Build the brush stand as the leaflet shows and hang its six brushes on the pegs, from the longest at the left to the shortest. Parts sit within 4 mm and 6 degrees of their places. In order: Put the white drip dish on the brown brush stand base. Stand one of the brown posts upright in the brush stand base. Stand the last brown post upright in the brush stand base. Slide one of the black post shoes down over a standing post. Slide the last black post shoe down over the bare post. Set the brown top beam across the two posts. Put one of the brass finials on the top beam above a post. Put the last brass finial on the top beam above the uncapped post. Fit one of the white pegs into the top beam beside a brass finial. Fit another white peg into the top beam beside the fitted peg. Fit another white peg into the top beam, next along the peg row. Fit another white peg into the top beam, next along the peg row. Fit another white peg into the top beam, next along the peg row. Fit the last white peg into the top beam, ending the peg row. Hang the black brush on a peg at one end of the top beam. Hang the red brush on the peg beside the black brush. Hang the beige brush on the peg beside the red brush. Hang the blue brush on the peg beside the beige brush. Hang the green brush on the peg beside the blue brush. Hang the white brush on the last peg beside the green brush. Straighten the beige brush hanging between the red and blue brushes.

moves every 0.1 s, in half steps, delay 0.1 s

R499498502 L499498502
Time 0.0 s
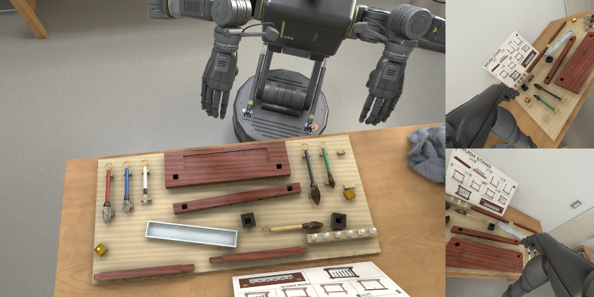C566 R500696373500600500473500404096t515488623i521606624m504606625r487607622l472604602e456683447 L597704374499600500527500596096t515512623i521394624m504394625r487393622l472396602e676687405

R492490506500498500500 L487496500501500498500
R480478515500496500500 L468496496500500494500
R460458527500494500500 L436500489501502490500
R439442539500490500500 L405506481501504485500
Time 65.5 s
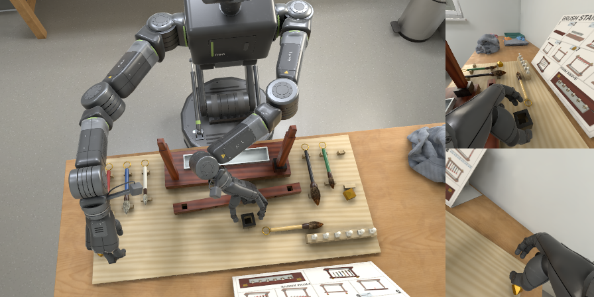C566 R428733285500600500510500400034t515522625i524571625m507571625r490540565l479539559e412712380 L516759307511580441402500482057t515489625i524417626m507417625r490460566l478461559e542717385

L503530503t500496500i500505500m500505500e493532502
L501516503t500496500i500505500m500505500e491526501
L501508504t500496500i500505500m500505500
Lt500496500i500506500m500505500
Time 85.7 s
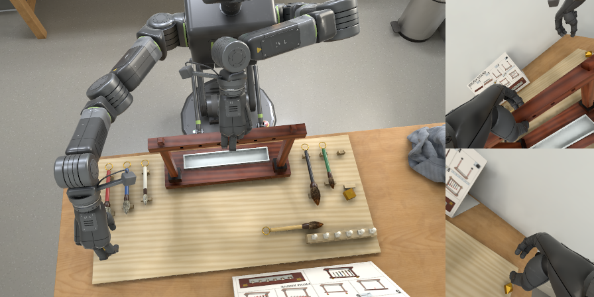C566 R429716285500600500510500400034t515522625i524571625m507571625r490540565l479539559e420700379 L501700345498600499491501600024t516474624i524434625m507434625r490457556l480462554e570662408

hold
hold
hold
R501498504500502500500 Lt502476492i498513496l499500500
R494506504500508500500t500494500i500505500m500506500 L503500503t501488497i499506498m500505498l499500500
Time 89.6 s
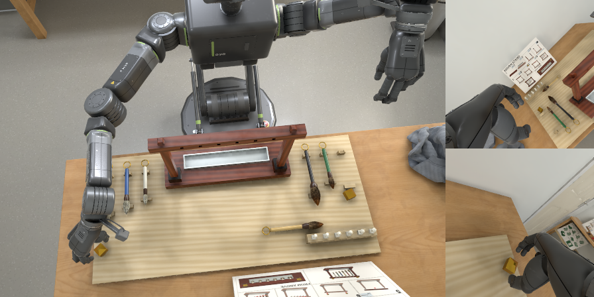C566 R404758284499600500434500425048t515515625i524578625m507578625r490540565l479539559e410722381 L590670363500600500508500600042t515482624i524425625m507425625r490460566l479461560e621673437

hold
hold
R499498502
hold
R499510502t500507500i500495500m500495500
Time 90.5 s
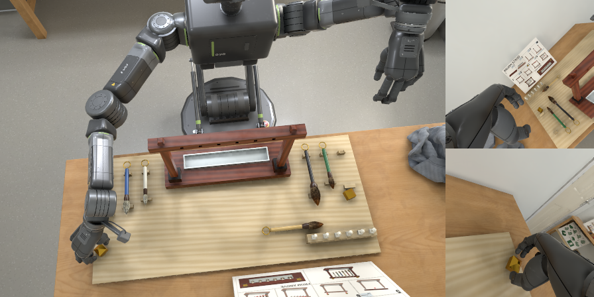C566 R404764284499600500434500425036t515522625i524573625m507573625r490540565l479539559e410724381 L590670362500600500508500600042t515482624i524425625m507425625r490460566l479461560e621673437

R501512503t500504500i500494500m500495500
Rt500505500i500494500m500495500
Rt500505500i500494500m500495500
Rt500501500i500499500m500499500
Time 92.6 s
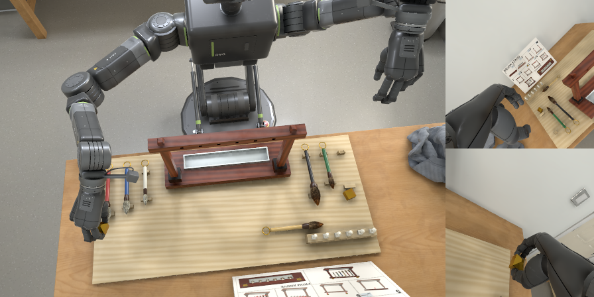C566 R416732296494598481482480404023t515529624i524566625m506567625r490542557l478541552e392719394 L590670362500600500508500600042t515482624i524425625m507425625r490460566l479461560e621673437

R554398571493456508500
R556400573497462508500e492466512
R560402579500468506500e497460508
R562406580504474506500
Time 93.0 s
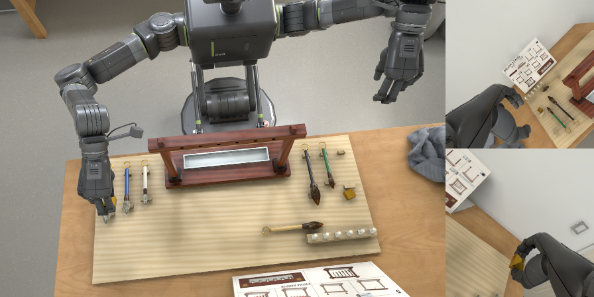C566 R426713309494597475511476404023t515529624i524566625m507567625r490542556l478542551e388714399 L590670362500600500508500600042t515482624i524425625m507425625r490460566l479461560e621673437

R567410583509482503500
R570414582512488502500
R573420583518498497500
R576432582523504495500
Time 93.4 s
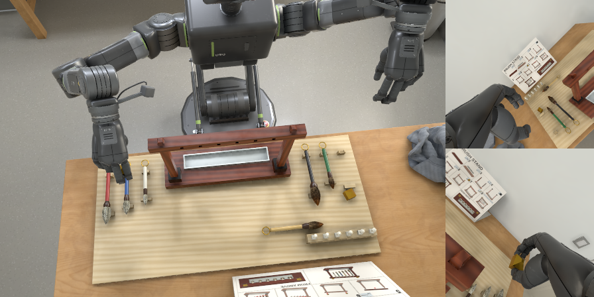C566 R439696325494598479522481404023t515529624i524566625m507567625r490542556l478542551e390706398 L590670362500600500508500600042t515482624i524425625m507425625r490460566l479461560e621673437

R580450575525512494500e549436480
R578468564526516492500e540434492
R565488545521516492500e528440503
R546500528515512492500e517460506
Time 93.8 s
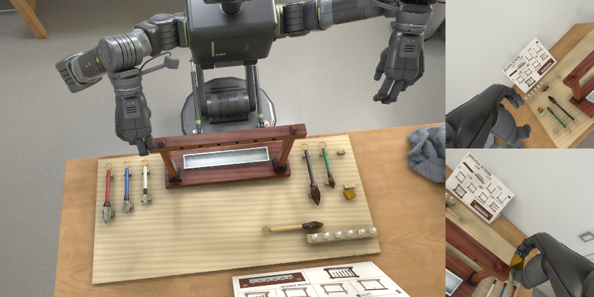C566 R454688339498600495514495401023t515529624i524566625m507567625r490542556l478542551e399694394 L590670362500600500508500600042t515482624i524425625m507425625r490460566l479461560e621673437

R523504514
hold
hold
R499498502500500500500
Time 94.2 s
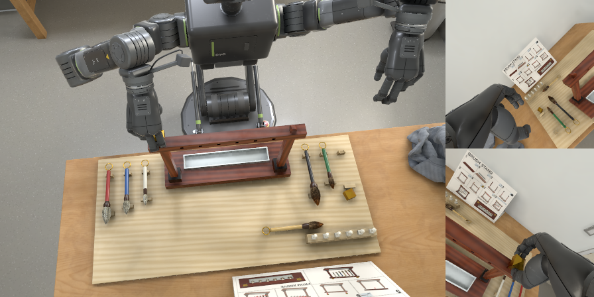C566 R459689341500600500510500401023t515529624i524566625m507567625r490542556l478542551e401689395 L590670362500600500508500600042t515482624i524425625m507425625r490460566l479461560e621673437

L499498504
hold
R499502504497502495500
R499504504
R497506503
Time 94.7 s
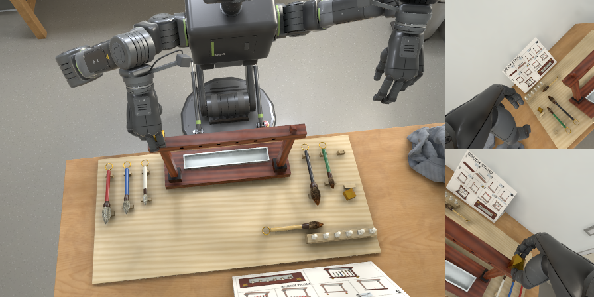C566 R459689341501600500510500400023t515529624i524566625m507567625r490542556l478542551e400689395 L590670362500600500508500600042t515482624i524425625m507425625r490460566l479461560e621673437

R499506502
R499508502
R499510502
R499510502
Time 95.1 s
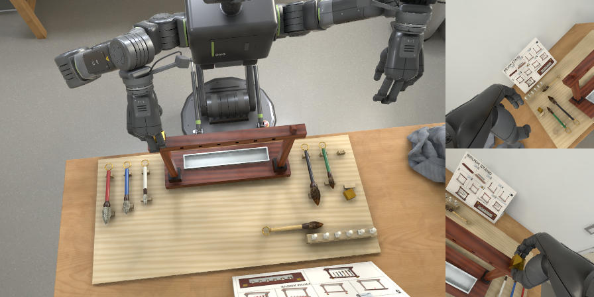C566 R459691341502600499509499400023t515529624i524566625m507567625r490542556l478542551e399690395 L590670362500600500508500600042t515482624i524425625m507425625r490460566l479461560e621673437

R499510502
R499510502
R499510502
R499510504
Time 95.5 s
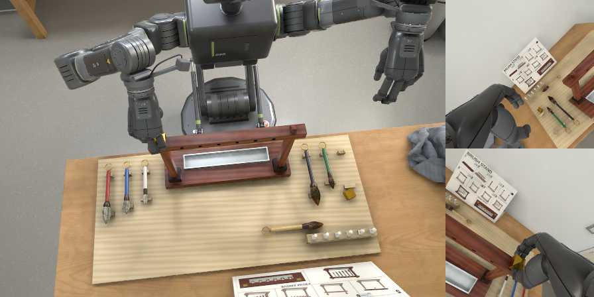C566 R459694341502600499509499400023t515529624i524566625m507567625r490542556l478542551e398692395 L590670362500600500508500600042t515482624i524425625m507425625r490460566l479461560e621673437

R499508504
hold
hold
R500502500500500500500
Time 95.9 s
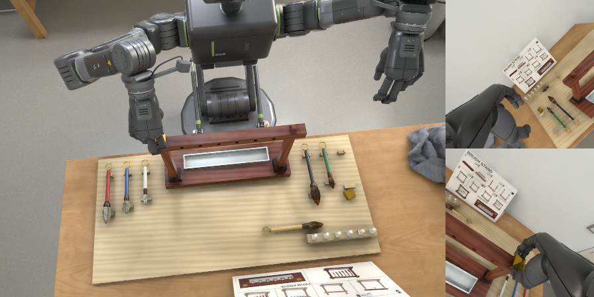C566 R459695341502600498509498400023t515529624i524566625m506566625r490542556l478542551e398693395 L590670363500600500508500600042t515482624i524425625m507425625r490460566l479461560e621673437

hold
hold
Rt501516495i499491497m499492497r500501500 L502514494500506500500t500503500i500498500m499497500
R499504502t501506499i500496499m500497499 L506534483500516500500i500497500
Rt500499500i500501500m500501500r500499500 L513564468501528498500
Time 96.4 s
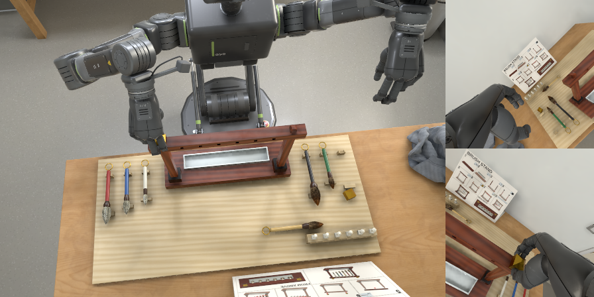C566 R459695341503600498509498400023t515529624i524566625m506566625r490542556l478542551e398693395 L590671362500600500509500600043t515482624i524424625m507424625r490460566l479461560e621674436

R499502502t500499500i500502500r500499500 L515586456499538497500m500499500e527550488
R499500502t500499500i500502500m500502500 L516604451499544497500e528556486
R499496502t500498500i500502500m500502500 L515612448500548500500e525560483
R499488504t500495500i500505500m500505500r500500501l500500501 L515614450500548500500e519562475
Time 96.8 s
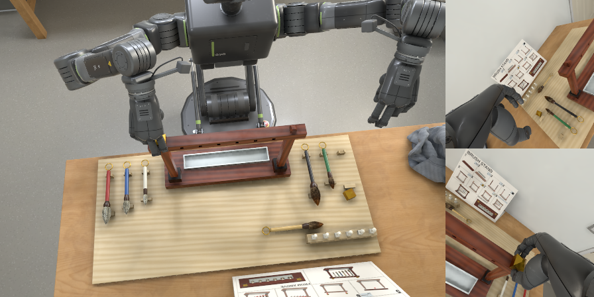C566 R459696341502600499509498400027t515526624i524568625m506568625r490542556l478542551e398693395 L592686354502600500531499595048t515484624i524422625m506422625r490460566l479461560e626683434

R497482503t500493500i500506500m500506500r500499502l500498503 L513616449500548500500e512558470
R495470503501500498500m500504500r500499506l501497504 L512616451500546500500e506552470
R487460502501498498500r500499505l501499503 L511618453500546500500
R463462503503492497500l501498503 L511618455499544502500
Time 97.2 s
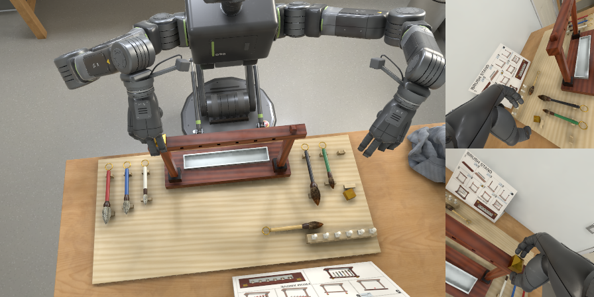C566 R458693341503600499509498400039t515520624i524574625m506574625r490541559l478540553e398691395 L595709344502600500560499580048t515485624i524422625m506422625r490460566l479461560e628694429

R434474501506488496500r500500502l501498503 L508618456499544502500
R405496500505482497500r500500502e456522530 L508622456499542502500
R392518500501478503500r500500502l500500502e444532541 L505622460500538500500
R407526501497480508500r500500502 L506620462500534500500
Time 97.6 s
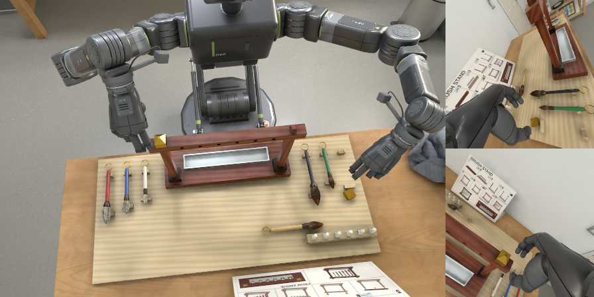C566 R448688341505600502517501401040t515519624i524575625m506574625r490540563l479538557e395692398 L597733335501600500580499560048t515485624i524422625m506422625r490460566l479461560e627704420

R434522501496484507500r500500502 L504610468499530502500e469546448
R468510502r500500502l500501501 L504588476499522502500e472536457
R487502502499496504500 L505562485499514502500
R499498504499500502500l501500501 L502530494500508500500
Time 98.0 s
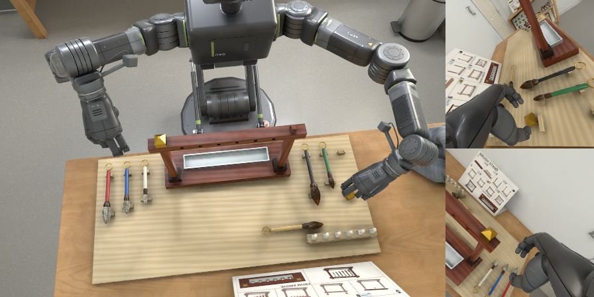C566 R434692341501600500527500404040t515519624i524575625m506574625r490540565l478539558e387698404 L598755328500600501591500543048t515485624i524422625m506422625r490460566l479461560e622713411

hold
L497498501
hold
hold
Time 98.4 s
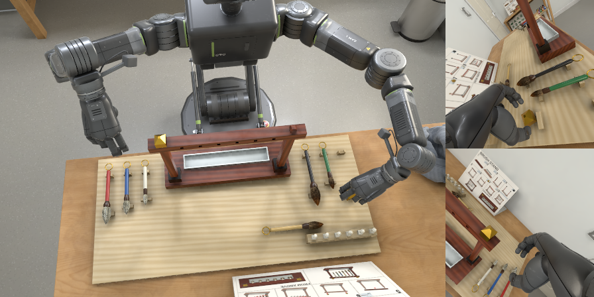C566 R433692341500600500527500404040t515519624i524575625m506574625r490540566l479539559e387698405 L599759327500600501592500539048t515485624i524422625m506422625r490460566l479461560e620715410

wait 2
R502498501
hold
L501498503
hold
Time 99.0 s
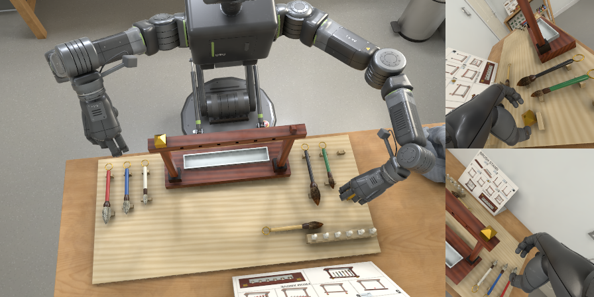C566 R434692341500600500527500404040t515519624i524575625m506574625r490540566l479539559e387698404 L598759327500600501592500539048t515485624i524422625m506422625r490460566l479461560e620715409

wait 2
L499518502t500495500i500505500m500505500
L500538500498500499500
L500544500i500505500m500505500
R499498502 L499530502t500496500i500505500m500505500
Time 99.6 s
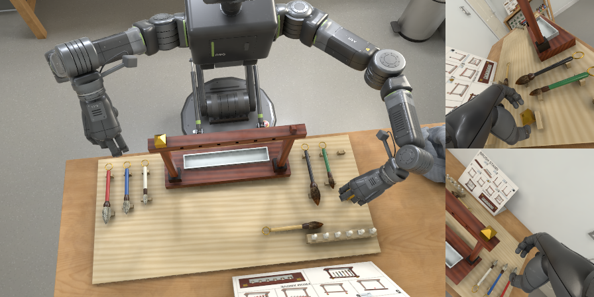C566 R434692341500600500527500404040t515519624i524575625m506574625r490540566l479539559e387698404 L599762327500600500592500539041t515481624i524425625m506425625r490460566l479461560e620717410

L499514502i500505500m500505500
L499506502t500497500i500505500m500505500
L499502502t499496500i500505500m500505500
Li500505500m500505500
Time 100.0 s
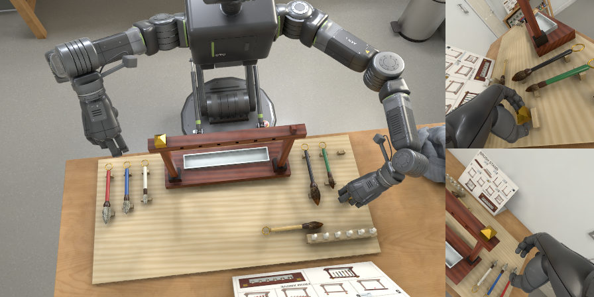C566 R434692341500600500527500404040t515519624i524575625m506574625r490540566l479539559e387698404 L599767327500600500592500539032t516478624i524431625m506431625r490460566l479461560e621719410

Lt500496500i500505500m500505500
L501496503t500496500i500503500m500502500
Lt501493499i500503499m500502499l500500499
Lt501485496i499506498m500506497r500500497l501500497
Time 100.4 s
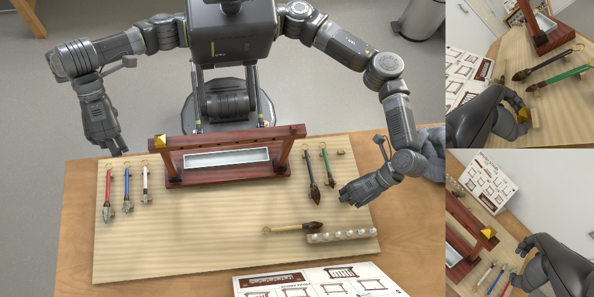C566 R433692341500600500527500404040t515519624i524575625m506574625r490540566l479539559e387698404 L599767327500600500592500539025t515475625i524435626m506435626r490460566l479461560e621719410

Lt502478493i498510496m500510495
L499494502t502480494m500509496
L499486502t502479494i499512497m499511496r500500497l501500497
L495468503
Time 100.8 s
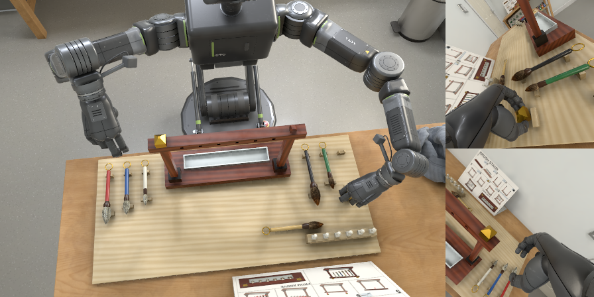C566 R434692341500600500527500404040t515519624i524575625m506574625r490540566l479539559e387698404 L599767327500600500592500539023t515473624i523435625m507435625r490460563l479461557e621719410

L491444503499500502500r500500497
L481416506497500503500r500500497l500500498e499462502
L472390508496500505500e497452503
L460372512496500505500e496448507
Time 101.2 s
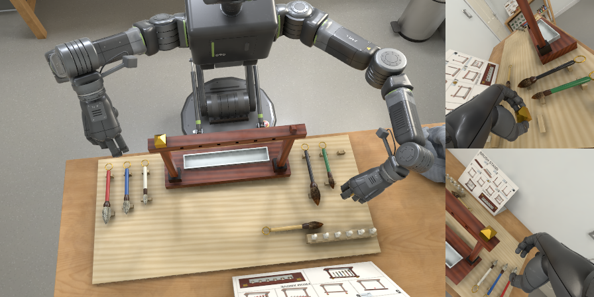C566 R434692341500600500527500404040t515519624i524575625m506574625r490540566l479539559e387698404 L596755327499600499592502539023t515474624i524436626m506436625r491460559l479461554e621715410

L453366516496500507500r499499498l500499499e493448502
L448366518496502505500e487448500
L442366521496504505500e482444498
L437368525497506503500r500499499l500499499
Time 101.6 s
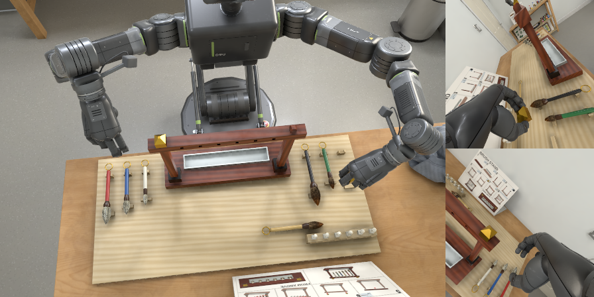C566 R433692341500600500527500404040t515519624i524575625m506574625r490540566l479539559e387698404 L587730330495600496592506539022t515474624i524436626m506436625r490459557l479460552e620705411

L434372528497508503500
L428376533497510501500
L423380535498514499500r500499499l500499499e455440483
L413388541501518496500e446436486
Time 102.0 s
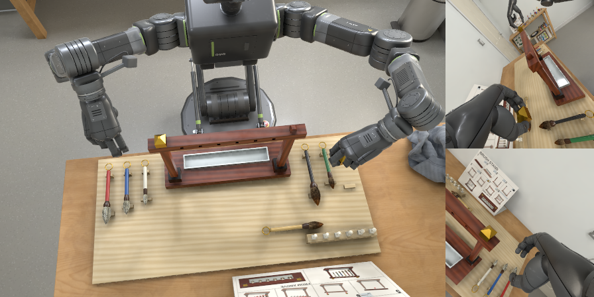C566 R433692341500600500527500404040t515519624i524575625m506574625r490540566l479539559e387697404 L574706335493600494594508533022t515474624i524436626m506436625r490458557l478459551e615694410

L405400546504522495500
L399426551504524493500
L397456550505524491500
L410484544504520493500
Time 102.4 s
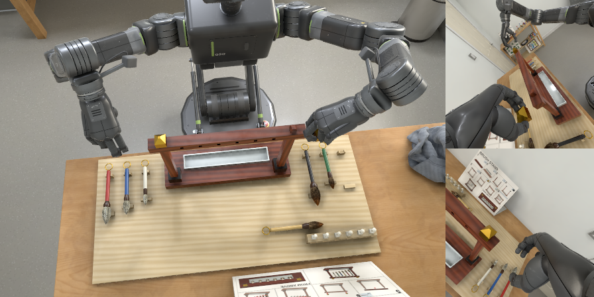C566 R433692341500600500527500404040t515519624i524575625m506574625r490540566l479539559e387697404 L555689343497600497598504519022t515474624i524436626m506436625r490458556l478458551e605683407

L431500536506514496500e476490490
L461508523503508497500e489494496
L485506512
L498500506
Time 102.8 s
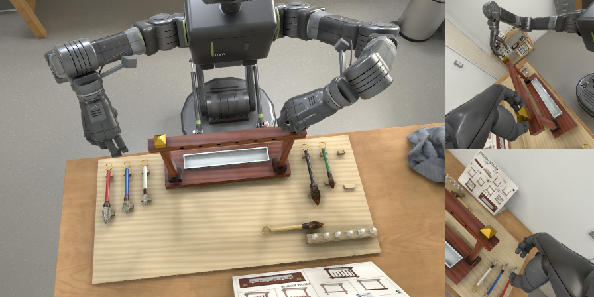C566 R433693341500600500527500404040t515519624i524575625m506574625r490540566l479539559e387698404 L543689349500600500599500510022t515474624i524436626m506436625r490458556l478458551e600680405

hold
hold
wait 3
L504496501
hold
